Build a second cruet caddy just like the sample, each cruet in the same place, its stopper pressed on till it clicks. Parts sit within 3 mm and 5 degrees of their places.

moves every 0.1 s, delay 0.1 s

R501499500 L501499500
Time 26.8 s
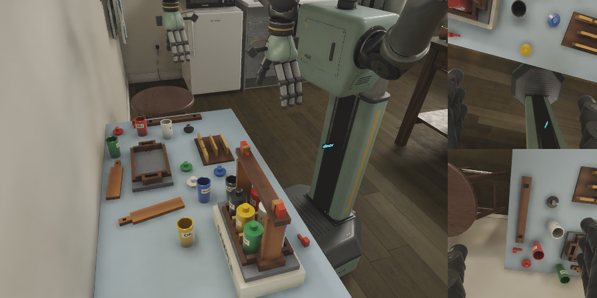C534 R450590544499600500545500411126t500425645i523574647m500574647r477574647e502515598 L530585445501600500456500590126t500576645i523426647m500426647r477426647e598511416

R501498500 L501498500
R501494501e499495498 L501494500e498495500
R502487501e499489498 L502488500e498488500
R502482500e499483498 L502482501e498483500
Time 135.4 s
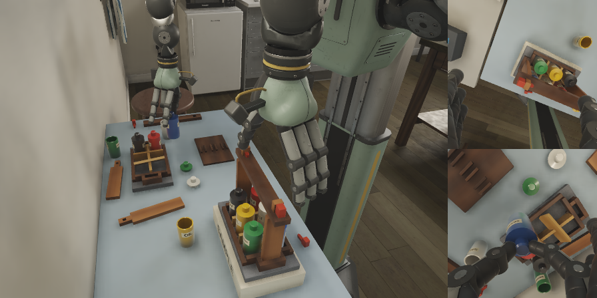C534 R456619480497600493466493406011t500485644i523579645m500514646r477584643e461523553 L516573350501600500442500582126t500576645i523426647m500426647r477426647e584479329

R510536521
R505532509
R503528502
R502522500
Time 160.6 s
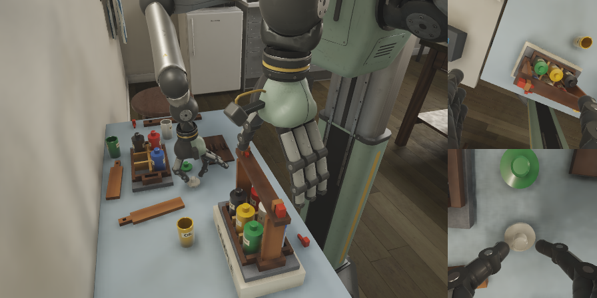C534 R472655439505600503590494544023t500479645i523600631m500519646r477602630e449541495 L516573349501600500442500582126t500576645i523426647m500426647r477426647e584479329

Rt500506500m500495500
Rt500505500m500495500
Rt500508497i500501499m500488495r500499501
Rt500516493i500498501m500475488r500495504
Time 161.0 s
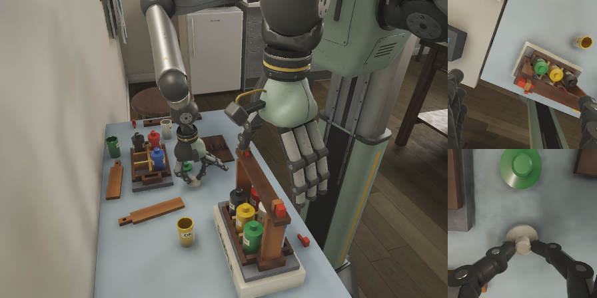C534 R471655439504600502590495544014t500484646i523600631m500516647r477602630e449541495 L516573349501600500442500582126t500576645i523426647m500426647r477426647e584479329

Rt500522488i500495504m500467481r500494505
R501499502t500520489i500494505m500469483r500494505
R501494501t500516493i500495504m500475489r500494505
R500486502500501500500t500509497i500496503m500484494r500493505
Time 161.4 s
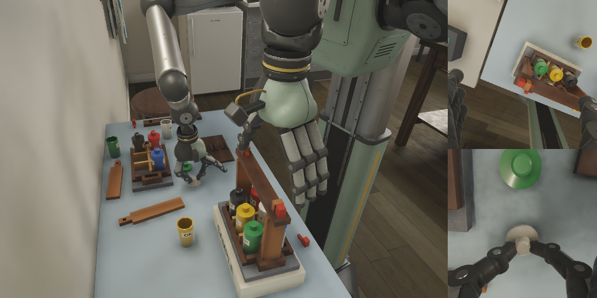C534 R471655439505600502590495544011t500486644i523593637m500514646r477596634e449541495 L516573349501600500442500582126t500576645i523426647m500426647r477426647e584479329

R496473510500504500500r500493504
R491463521500507500500t500510496r500493504e495475526
R485462536500511500500r500493504e496471544
R480465548500515500500t500513494m500480491r500493504
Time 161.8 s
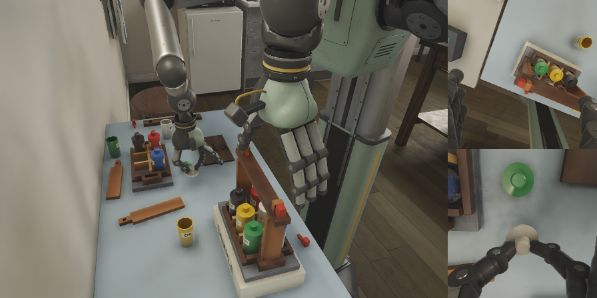C534 R469642445505600502593495537012t500485645i523590640m500514646r477588640e447531507 L516573349501600500442500582126t500576645i523426647m500426647r477426647e584479329

R477470555500517500500t500515493m500477489r500493504
R475473557500519500500t500517492m500474487r500493503
R476477557501519500500t500519491m500471485
R475478557501520500500t500518492i500499501m500473486e524489561
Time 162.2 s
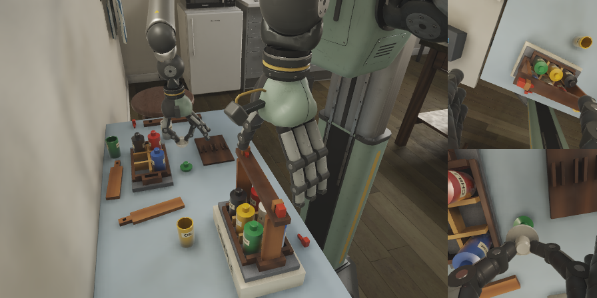C534 R457629472505600500600495508011t500485645i523590640m500514646r477578645e453524537 L516573350501600500442500582126t500576645i523426647m500426647r477426647e584479329

R475480558500519500500t500519491m500471485e530490556
R475483558500519500500t500518492m500473486r500499501
R475488558501517499500t500511495i500499500m500482492r500498501
R475494556501516499500t500510496m500484493r500499501
